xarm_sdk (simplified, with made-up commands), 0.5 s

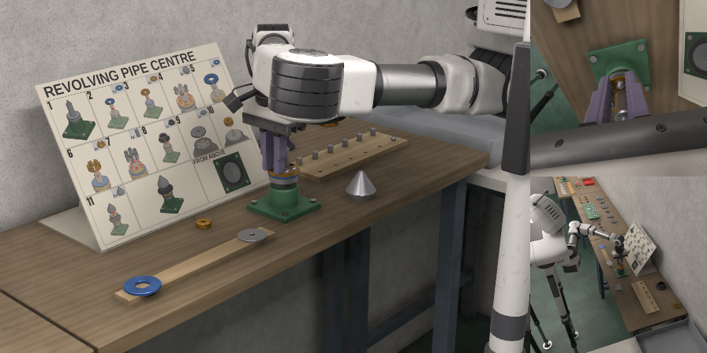R 623 111 956, 1 0 -100, 100 0 1, 18. Base. Camera -402 1193 1524, 65 -67 -37, -72 -69 -2
arm.set_servo_cartesian([622.9, 111.1, 955.6, 179.4, 0.0, 89.8])
arm.set_gripper_position(136)
base.move(0.0, 0.0, 0.0)

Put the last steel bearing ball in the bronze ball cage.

arm.set_servo_cartesian([624.4, 99.0, 999.7, 179.5, 0.0, 89.8])
base.move(-0.1, 0.1, 0.0)
